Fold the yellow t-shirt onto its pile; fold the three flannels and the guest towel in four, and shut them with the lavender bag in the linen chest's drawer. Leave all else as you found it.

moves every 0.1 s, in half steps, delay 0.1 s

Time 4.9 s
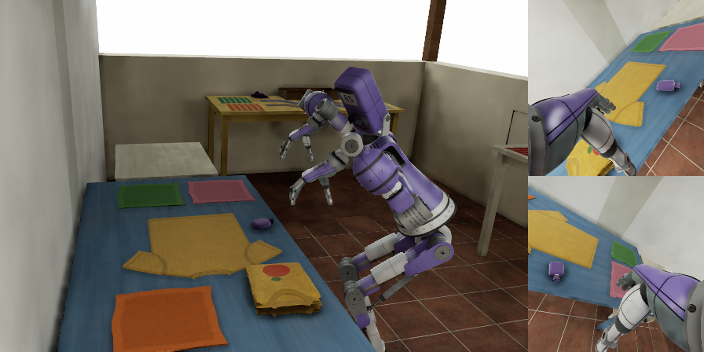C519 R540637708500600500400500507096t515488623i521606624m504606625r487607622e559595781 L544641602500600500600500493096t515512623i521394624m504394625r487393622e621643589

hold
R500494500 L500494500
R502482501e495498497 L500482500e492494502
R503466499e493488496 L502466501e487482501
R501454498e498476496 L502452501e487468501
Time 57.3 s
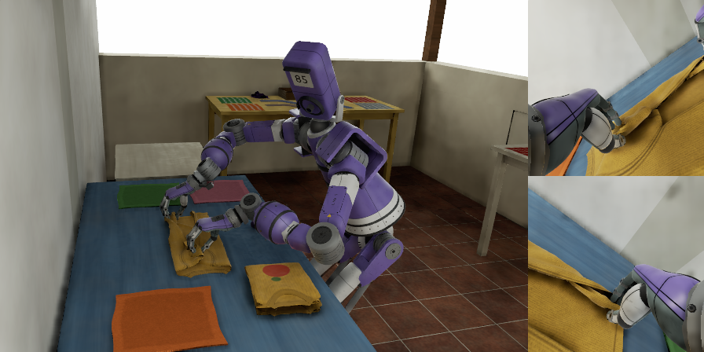C519 R423685659485599496405484475019t515530624i521563626m504563626r487563622e477621737 L455682594462592490589540524021t515472624i521436625m504435625r487436622e549653551

R504500501504500491500t500497500i500503500m500503500r500504500 L507500504503500492500t500504500i500495500m500495500r500494500
R504500501505500489500t500499500 L508500503504500491500r500497500
R506500502504500486500 L511500502504500486500
R508500503504500483500 L515500503505500482500
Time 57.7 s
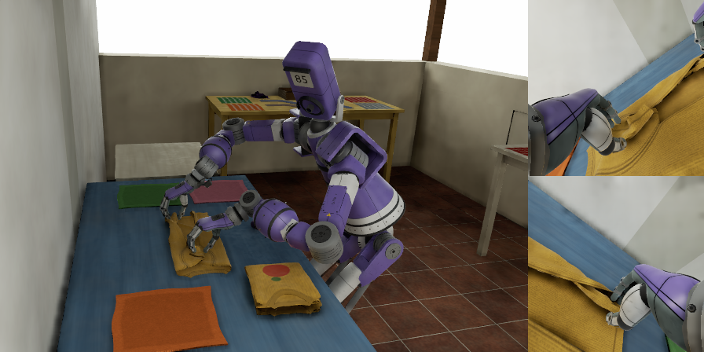C519 R425685660493600499404493474023t515528624i521566625m504566625r487567622e476620736 L457682594469595492591532525029t515475624i521431625m504431625r487430622e548651550

R511500502504500479500 L518502505506500477500
R512500503506500477500 L522502507508500474500e482482495
R514500504508500477500 L526502508507502471500
R517500504508500477500 L527502506507502471500
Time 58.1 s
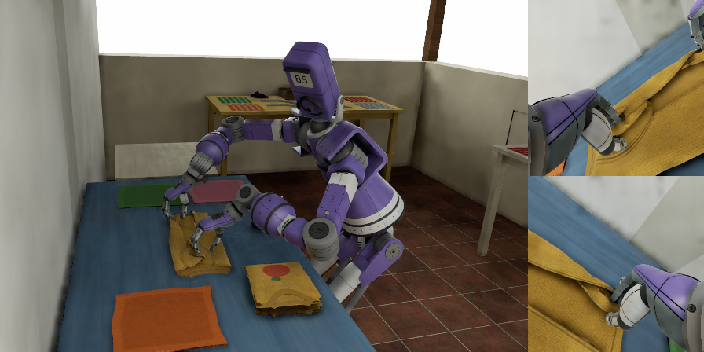C519 R427685660507600502404507474023t515528624i521566626m504566625r487567622e475618735 L461683596484599496595517526030t515476624i521431625m504430625r487430622e545649550

R517500504506500477500 L529502507508500474500
R518500505505502482500 L528500509507500478500
R523500506505500482500 L532498509506500480500
R524500507505500482500 L535500509505500482500
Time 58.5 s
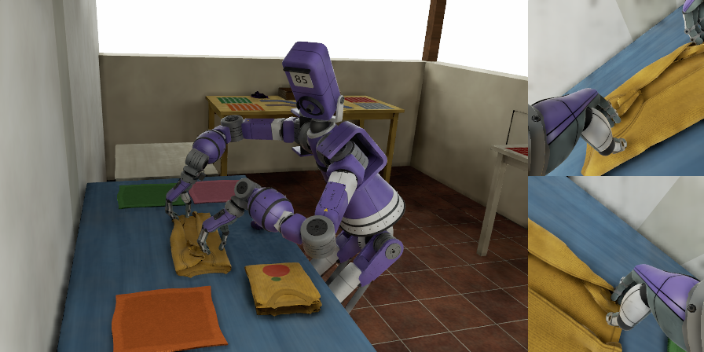C519 R433685662524597507406525475024t515528624i521566626m504566625r487567622e474616733 L469683598504600502597496525030t515476624i521431625m504430625r487430622e543647549

R523498508504500483500 L531500508504500483500
R520496506503500488500 L526498508502500487500
R514492504 L517494504501500491500
R509484501 L509488501
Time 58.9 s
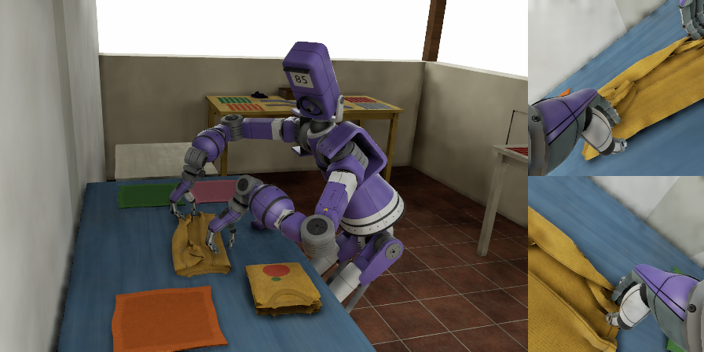C519 R437684663532594509409533476024t515528624i521566626m504566625r487567622e474615733 L475682599513599503596487525030t515476624i521431625m504430625r487430622e543646549

R503462499498500506500 L502466497
R500438500497500512500e504466515 L499442494
R502420501495500518500 L496426492
R502420501496500521500 L496426492
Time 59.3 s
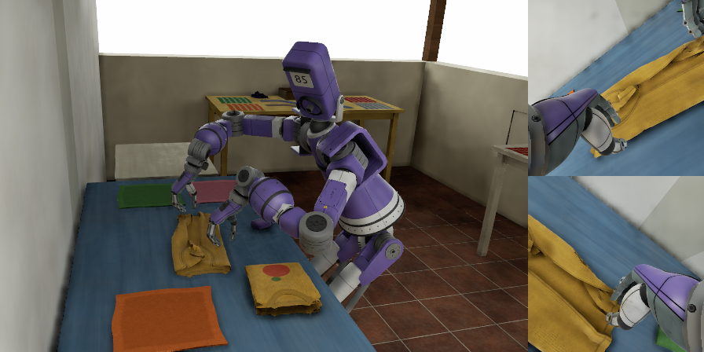C519 R437673663524597507406525475024t515528624i521566626m504566625r487567622e476610736 L475672598513599504596486525030t515476624i521431625m504430625r487430622e540642548

R500430500495500518500 L496434492
R500450500496500514500 L496452495
R500474500497500508500 L495474497
R500492500
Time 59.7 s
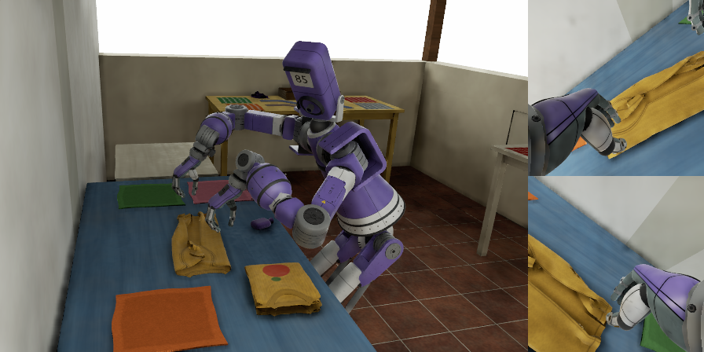C519 R437661663514599504404514475024t515528624i521566626m504566625r487567622e477606740 L474661597513599504596486525030t515476624i521431625m504430625r487430622e537638548

hold
hold
R497498508 L497500508500504500500t500505500i500495500m500495500r500495500
R493496517501500503500 L494500516501510503500t500506500i500494500m500494500r500494500
R488494528499500504500 L488500526499516504500
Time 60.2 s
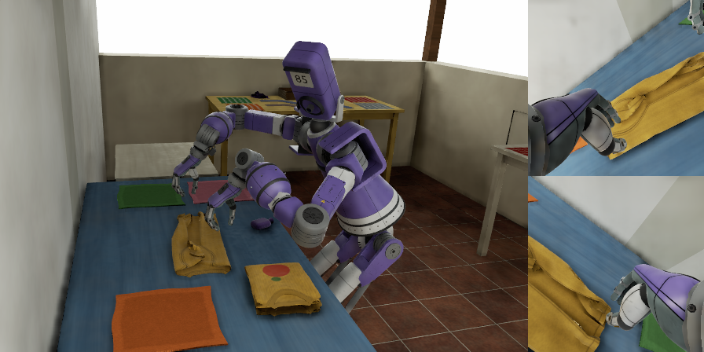C519 R437661664514599504404514475024t515528624i521566626m504566625r487567622e478606741 L474661598513599503596486523035t515478624i521428625m504428625r487428622e536638548

R487494534498500506500 L485500533499520504500e483498508
R483492539498500506500 L482500538499524504500
R480490544498500506500 L480500542499526504500
R480490544498500506500 L480500544500526507500
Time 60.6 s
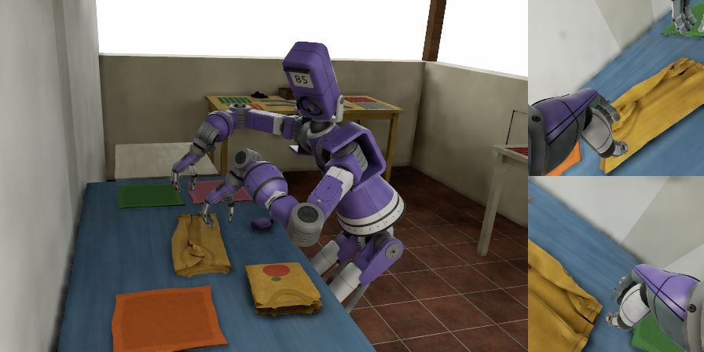C519 R433660672509600503404510475024t515528624i521566626m504566625r487567622e482606748 L470661605510599501599489508042t515481624i521425625m504424625r487424622e531639551

R483492544498500506500 L480500544500528507500
R483492544498500506500 L480500544501528506500
R482492541498500506500 L478500543501528506500
R483492539e521492526 L480502544501528506500
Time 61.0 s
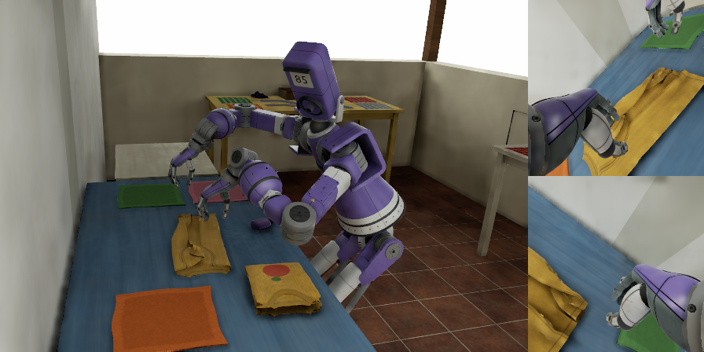C519 R429658681505600502403505474024t515528624i521566626m504566625r487567622e487606754 L466661614506600499599494488042t515481624i521425625m504424625r487424622e527640555

R485492538498500503500 L480500544502528504500
R483490537 L481500543502526504500
R484492535499500504500 L481500543502526504500
R485492533 L480500544502528504500
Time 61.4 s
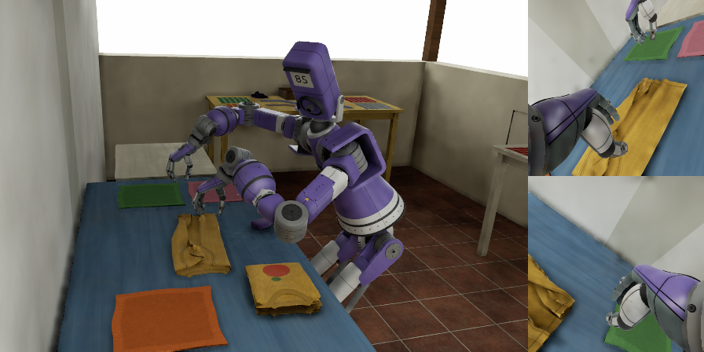C519 R426656689502600501403502474024t515528624i521566626m504566625r487567622e491606759 L461661624503600499595497468042t515481624i521425625m504424625r487424622e522641560

R485494533 L482500546502528504500
R483494532499502502500 L482500546501528503500
R485492531 L482500546501528503500
R486492529 L481500547502528504500
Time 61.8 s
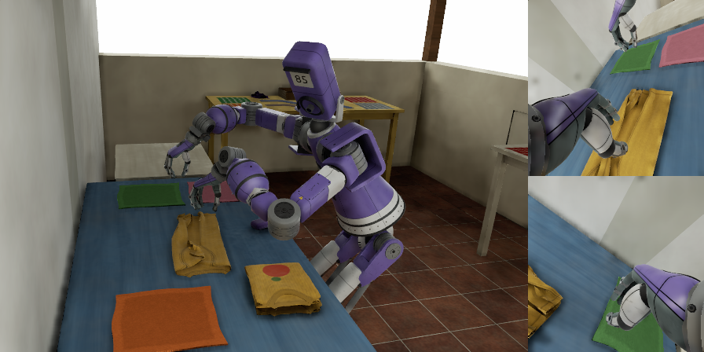C519 R423654696500600500403500475024t515528624i521566626m504566625r487567622e493606761 L457661633501600500586499449042t515481624i521425625m504424625r487424622e517641565

R487492527 L481502547502528504500
R488492526 L481506547502528501500
R486492524 L480508549502528501500
R485494523 L478512551502528501500
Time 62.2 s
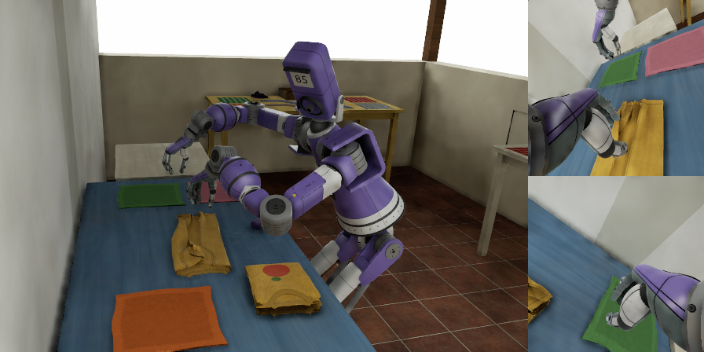C519 R420653701500600500403500475024t515528624i521566626m504566625r487567622e495606763 L453662643500600501574501433042t515481624i521425625m504424625r487424622e512641572

R486492522 L479514553502528504500
R486492522 L479518553503528502500
R487492520 L480520552502528501500e476496539
R488494521 L481524547502528501500
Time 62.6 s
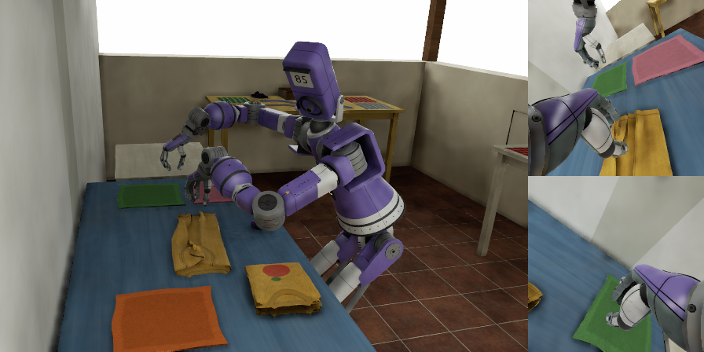C519 R417651706500600500403500475024t515528624i521566626m504566625r487567622e496606763 L449665655499600502558503419042t515481624i521425625m504424625r487424622e507641581

R489494519 L483528544502528501500
R491496518 L485532541502528501500
R492498516 L487534537502526501500
R493498517 L490536529502524501500
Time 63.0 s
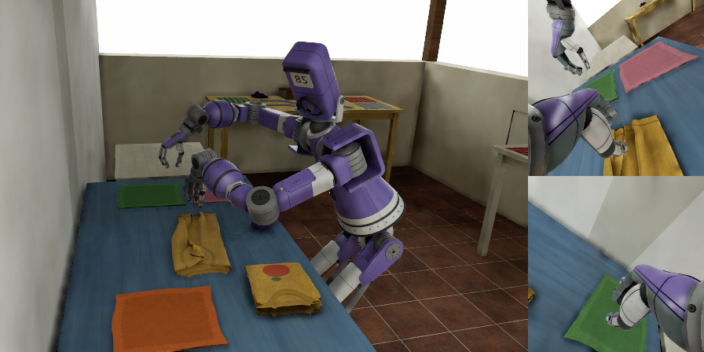C519 R415650710500600500403500475024t515528624i521566626m504566625r487567622e496606764 L445671664499600503540503409042t515481624i521425625m504424625r487424622e504641590

R496498514 L494538520499520502500
R498500511 L496540514499516502500
R498500506 L499534509500510500500
L499520504500506500500
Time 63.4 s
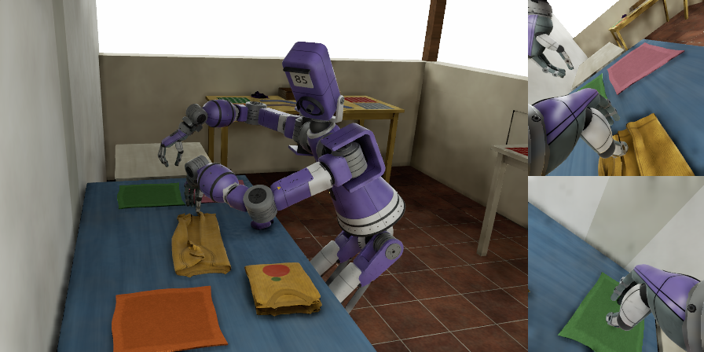C519 R414650713500600500403500475024t515528624i521566626m504566625r487567622e497606765 L444679668499600503527503404042t515481624i521425625m504424625r487424622e503643595

hold
R500500500
hold
L499502497
L499510497
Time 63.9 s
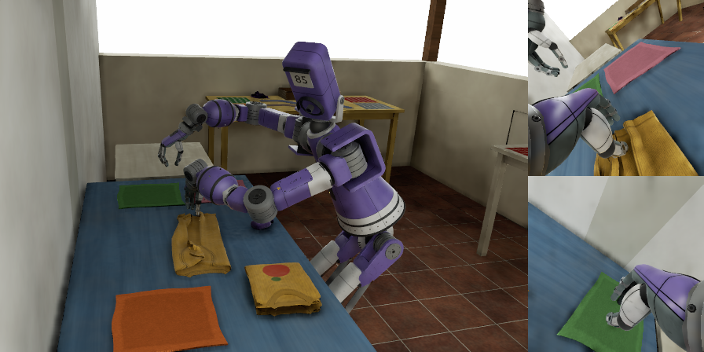C519 R414650713500600500403500475024t515528624i521566626m504566625r487567622e497606765 L444681668499600503526503403042t515481624i521425625m504424625r487424622e503643595

L499518497
L501522498
L501520498
L500512500
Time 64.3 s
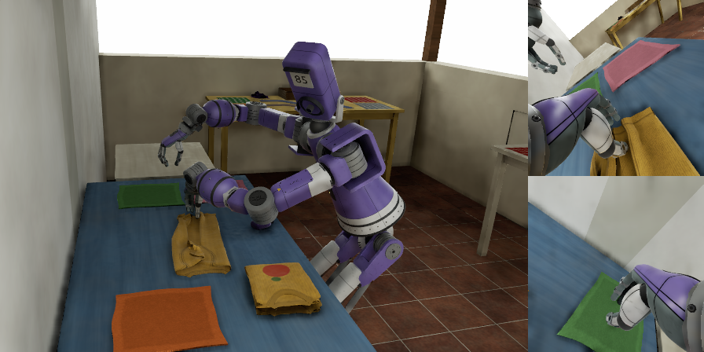C519 R414650713500600500403500475024t515528624i521566626m504566625r487567622e497606765 L444684668499600503526503403042t515481624i521425625m504424625r487424622e504645596

hold
hold
hold
L500502500
L500504500
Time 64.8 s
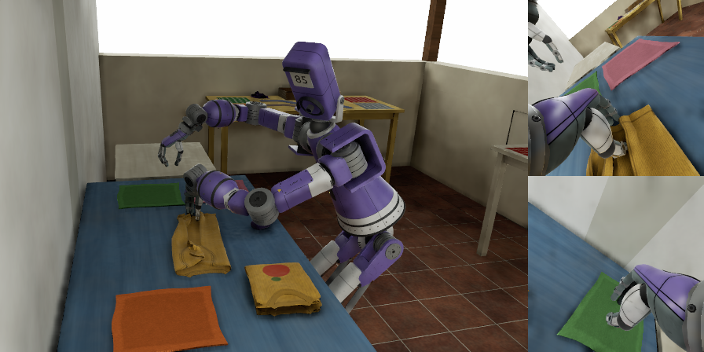C519 R414650713500600500403500475024t515528624i521566626m504566625r487567622e497606765 L444686668499600503526503403042t515481624i521425625m504424625r487424622e504646596

L500508500
L500508500
L500508500
L500508500
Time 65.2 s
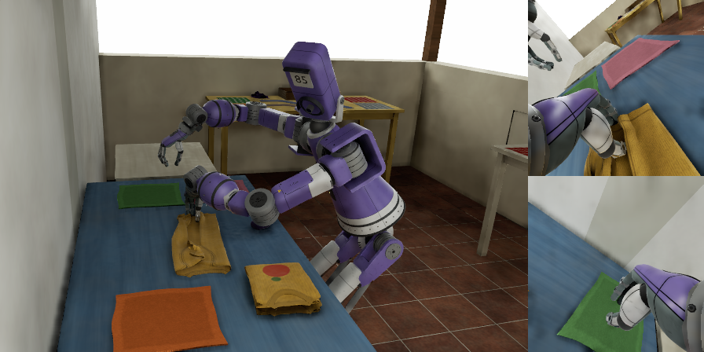C519 R414650713500600500403500475024t515528624i521566626m504566625r487567622e497606765 L444687668499600503526503403042t515481624i521425625m504424625r487424622e505646596

L500508500
L500508500
L500510500
hold
Lt501500500
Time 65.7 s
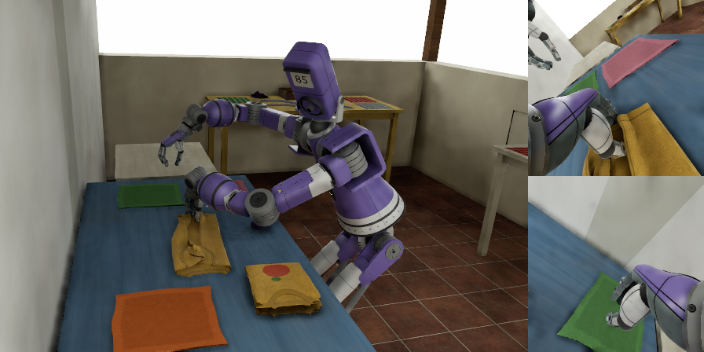C519 R414650713500600500403500475024t515528624i521566626m504566625r487567622e497606765 L444688668499600503526503403043t515482624i521425625m504424625r487424622e504646596

hold
L499508497t501496500i500502500m500501500r500505500
Lt501487498i500507499m500504499r500506500
L501508496t502479496i499512498m500506499
L502508497t502477494i499512497m500507498r500503500
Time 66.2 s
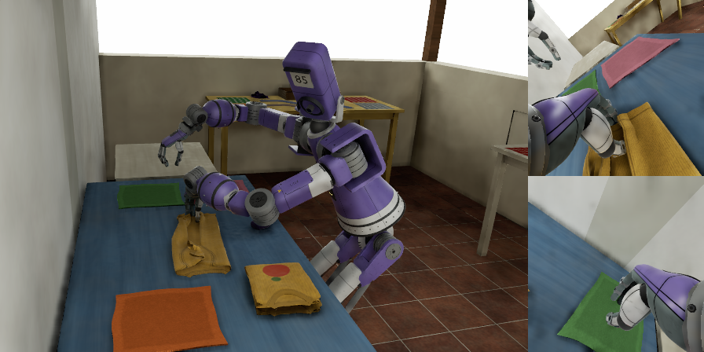C519 R414650713500600500403500475024t515528624i521566626m504566625r487567622e497606765 L444688668499600503526503403028t515472623i521431625m504428625r487430622e505646596

L502506497t501483496i500510498m500507499r500504500
L501504498500500500500t501490498i500507499m500506499r500505500
L499504497t500494499i500506499m500505499r500505500
L499504497i500505499m500505499r500505500
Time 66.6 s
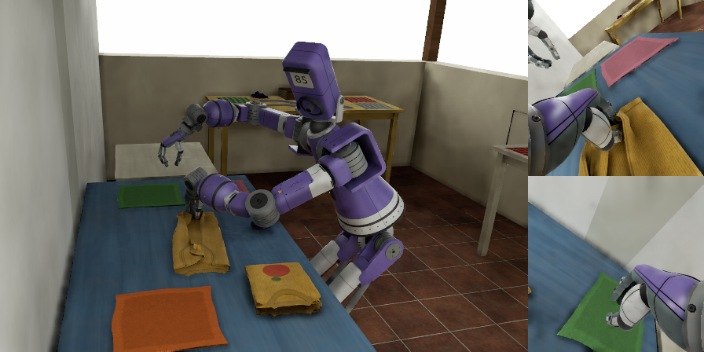C519 R414650713500600500403500475024t515528624i521566626m504566625r487567622e497606765 L444689667499600503526503403004t517457619i521441623m504435623r487434622e505647596

L501506496t500494498i500506499m500505500r500505500
L501508496
Lt500493498i500507498m500504500r500503500
L502508494t500492497i500508498m500504499r500503500
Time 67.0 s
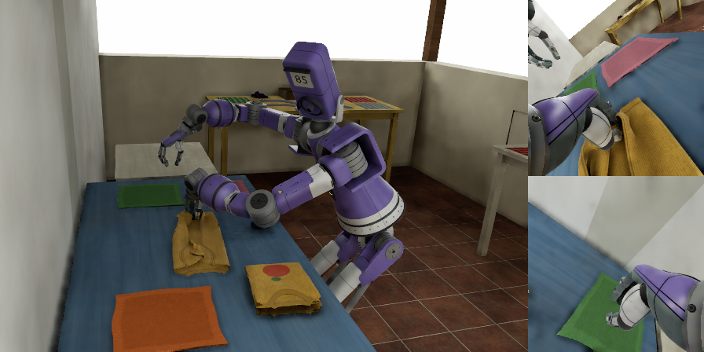C519 R414650713500600500403500475024t515528624i521566626m504566625r487567622e497606765 L444689667499600504526504403001t517457620i521441624m504439624r487440622e505647596

Lt500491497m500504499r500503500
L502510494i499509497
L502510494t500490497i499510497m500504499r500502500
Lr500502500
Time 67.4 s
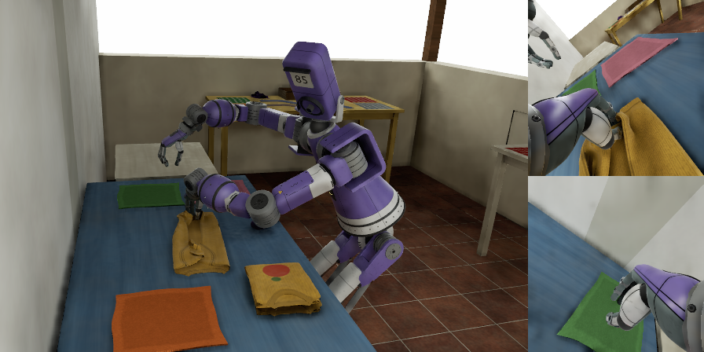C519 R414650713500600500403500475024t515528624i521566626m504566625r487567622e497606765 L444689667499600504526504403000t517456620i521441624m504441624r487442622e505647595

L502510494i500511497
L503510492t501490496m501505499r500502500
Lt501489495i499513496
L502510494r500502500
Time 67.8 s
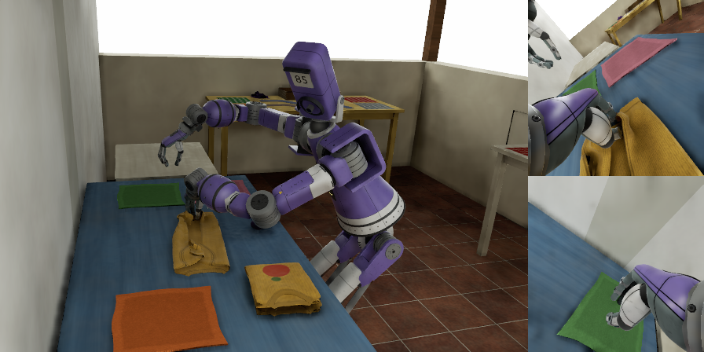C519 R414650713500600500403500475024t515528624i521566626m504566625r487567622e497606765 L445688666499600504526504403000t517456621i521441625m504442624r487444622e506647594

L500510493t500488495i499513496m500505498
L500510493
Lr500501500
Li500513495m500505498r500501500
Lt501487494
hold
L501508496
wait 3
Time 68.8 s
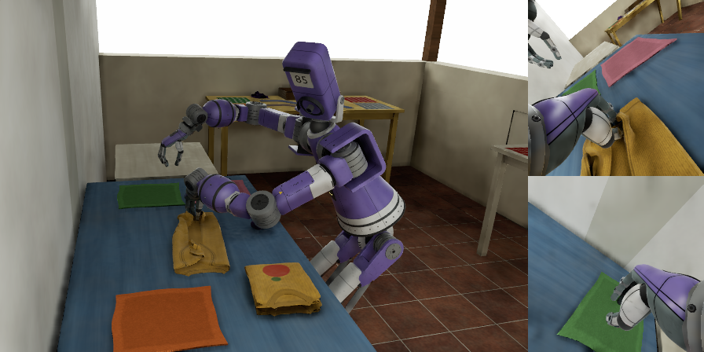C519 R414650713500600500403500475024t515528624i521566626m504566625r487567622e497606765 L445688666499600504526504403000t517456621i521441625m504443624r487446622e506647594

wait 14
L502496494
L502484489
L501468488502500501500
R500500500 L502460487
L502456482504500501500
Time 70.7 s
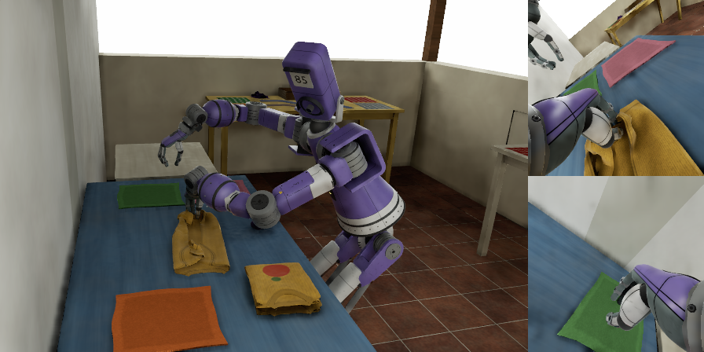C519 R414650713500600500403500475024t515528624i521566626m504566625r487567622e497606765 L445684664498600504526504403000t517456621i522441625m504443624r487446622e505646591

L503454478
L503454473504500501500
L506454470506500502500
L506458466509500501500
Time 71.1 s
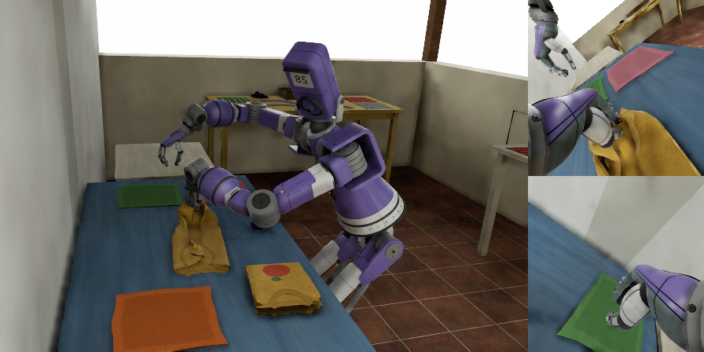C519 R414650713500600500403500475024t515528624i521566626m504566625r487567622e497606765 L446674659498600507526507404000t517456621i522441625m504443624r487446622e506643586

L507462461509500501500
L507466461509500501500
L507472464506500502500
L504478472506500502500
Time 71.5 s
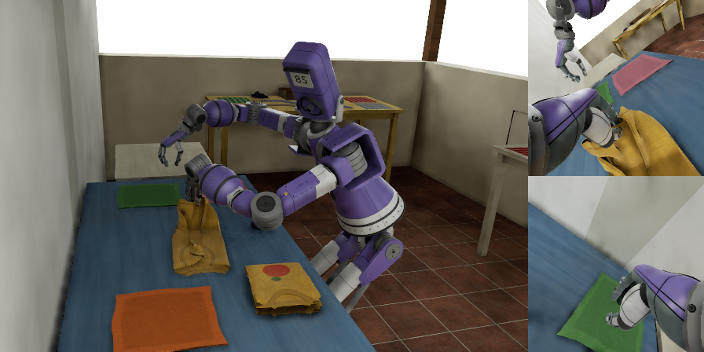C519 R414650713500600500403500475024t515528624i521566626m504566625r487567622e497606765 L447667652497599513526513404000t517456621i522441625m504443624r487446622e508643580

L503486478
L502492487
L501498496
Lr500501500
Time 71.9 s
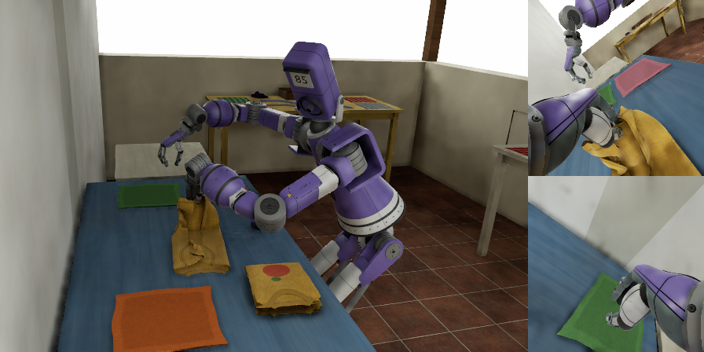C519 R414650713500600500403500475024t515528624i521566626m504566625r487567622e497606765 L448664647496599515525516405000t517456621i522441625m504443624r487446622e510643577

hold
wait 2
L501498498502500501500
L501492491
L504484479504500501500
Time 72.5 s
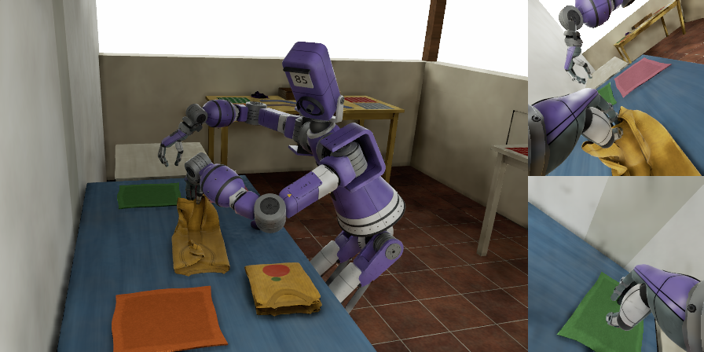C519 R414650713500600500403500475024t515528624i521566626m504566625r487567622e497606765 L448664647496599516525516405000t517456621i522441625m504443624r487447622e510643576

L506472466509500501500e513490473
L507468457511500502500
L508466448511500502500
L512468443511500502500
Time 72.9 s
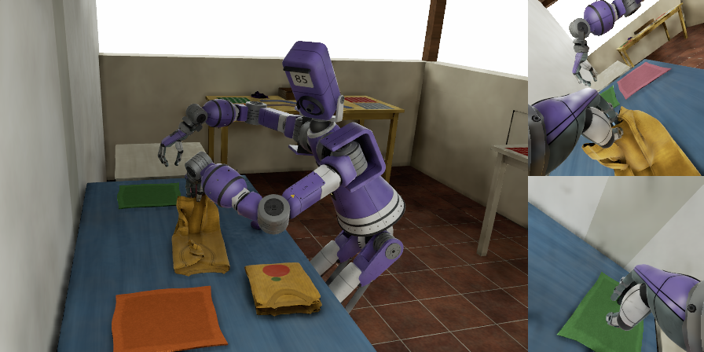C519 R414650713500600500403500475024t515528624i521566626m504566625r487567622e497606765 L449658640494597522525522406000t517456621i522441625m504443624r487447622e514641570

L511472440512500503500
L511480440512502503500
L511488440512502503500
L511492440511500502500
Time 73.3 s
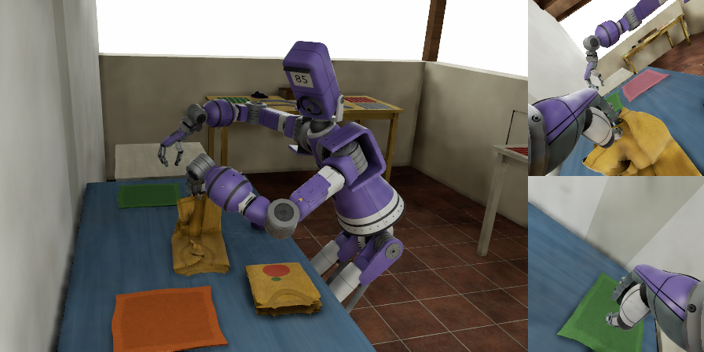C519 R414650713500600500403500475024t515528624i521566626m504566625r487567622e497606765 L451652628492595530524531408000t517456621i522441625m504443624r487447622e520642563

L510502437511500502500
L510508437511500502500
L510518437512500503500
L509522439512500503500
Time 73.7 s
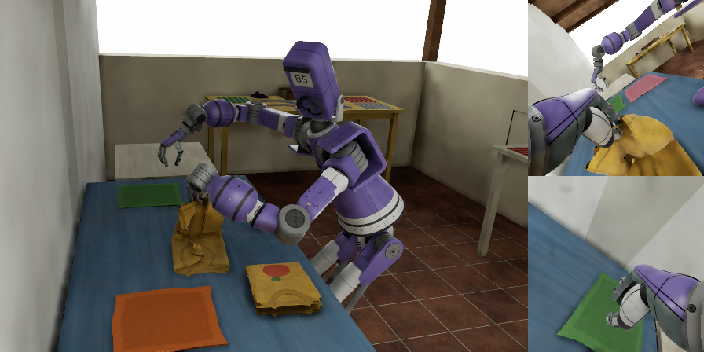C519 R414650713500600500403500475024t515528624i521566626m504566625r487567622e497606765 L453652616490592537523538411000t517456621i522441625m504443624r487447622e526644559

L510530437511500502500
L509532439511500502500
L510534442511500502500e526508486
L510536445509500501500
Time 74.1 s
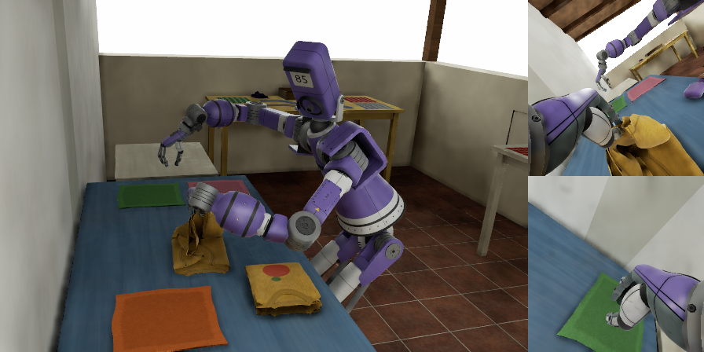C519 R414650713500600500403500475024t515528624i521566626m504566625r487567622e497606765 L455659602488588546522547415000t517456621i522441625m504443624r487447622e534647555

L510538449508500503500
L510540452508500503500
L509544453508500503500
L509546458506500502500
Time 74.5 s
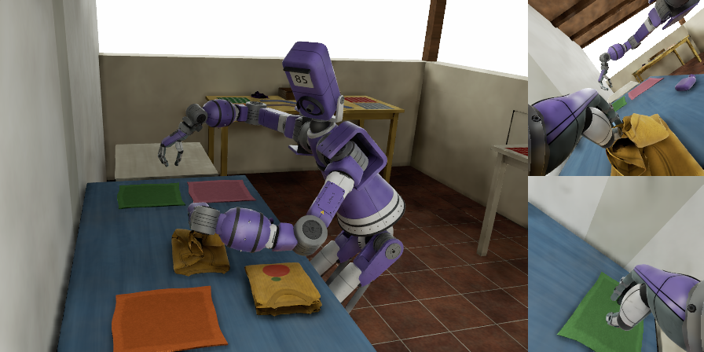C519 R414650713500600500403500475024t515528624i521566626m504566625r487567622e497606765 L457667591486585551522553418000t517456621i522441625m504443624r487447622e537650554

L507546461506500502500
L508546467506500502500
L506536477
L504526483503500499500
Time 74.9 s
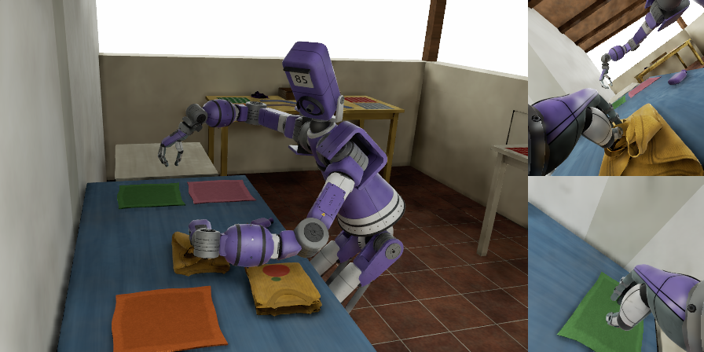C519 R414650713500600500403500475024t515528624i521566626m504566625r487567622e497606765 L459676584485582556521557421000t517456621i522441625m504443624r487447622e537652556

L501514491
hold
L500500500
hold
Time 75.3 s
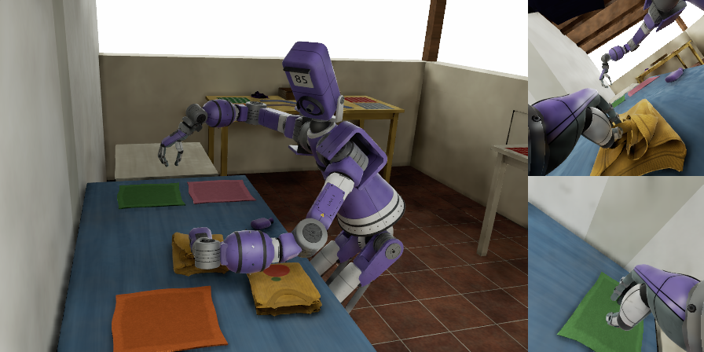C519 R414650713500600500403500475024t515528624i521566626m504566625r487567622e497606765 L459679582485581556521558421000t517456621i522441625m504443624r487447622e537652556

hold
L502500494497500501500
L502500489496500499500
L504500486492500497500
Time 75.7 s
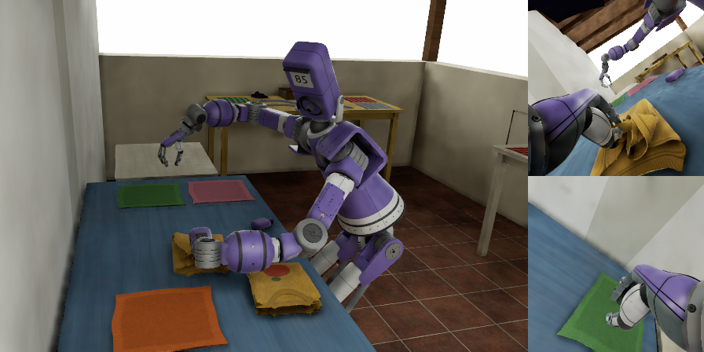C519 R414650713500600500403500475024t515528624i521566626m504566625r487567622e497606765 L459679581485582555521557421000t517456621i522441625m504443624r487447622e537651556

L507500483489500498500t500487495
L507500483489500498500t499493497i499510497m500503499r500498500
L506500484489500498500t498503501i499503499m500498500r500494500
L505502489488500497500t498512503i499497500m500494501r500491499
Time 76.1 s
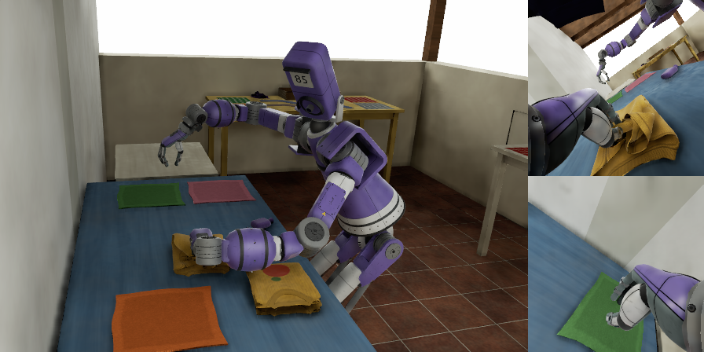C519 R414650713500600500403500475024t515528624i521566626m504566625r487567622e497606765 L460679578486585550522552417000t517456621i522441625m504443625r487447622e538650554

L503502492488500497500t498511503i500497500m500496501r500493500
L502500497491500496500t499514502i500492501m500493501r500492500
L501500498492500497500t500505500i500497500m500498500r500497500
L501500498489500498500t500506500i500494500m500495500r500494500
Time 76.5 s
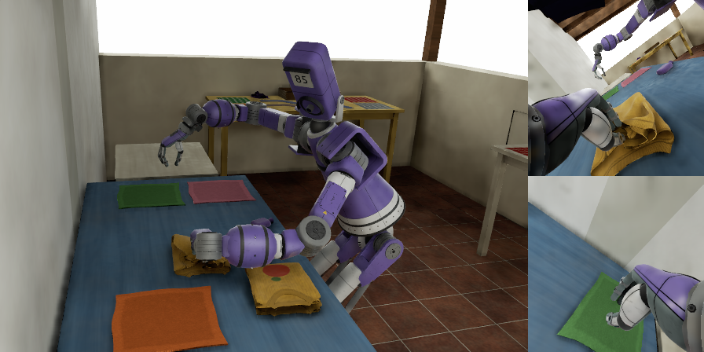C519 R414650713500600500403500475024t515528624i521566626m504566625r487567622e497606765 L461679576489590543523544413019t515470625i521436625m504436626r487436622e538648553

L502500497489500498500t500501500i500499500m500499500r500499500
L502500497488500497500t500503500i500496500m500496500r500496500
L502502497488500497500t500502500i500498500
L504502493483500496500
